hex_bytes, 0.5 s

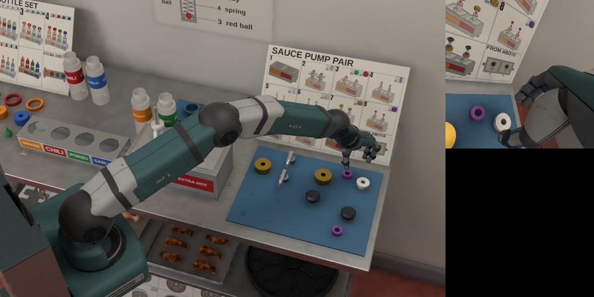R 337 1248 1169, -1 100 0, 88 1 48, 52, tips 15 13 124, 21 80 125, 4 81 126. Base. Camera 1350, -2 71 70, 100 3 0

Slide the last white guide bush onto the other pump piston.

7478D49748087FB842759800800800800800800800800800800800800
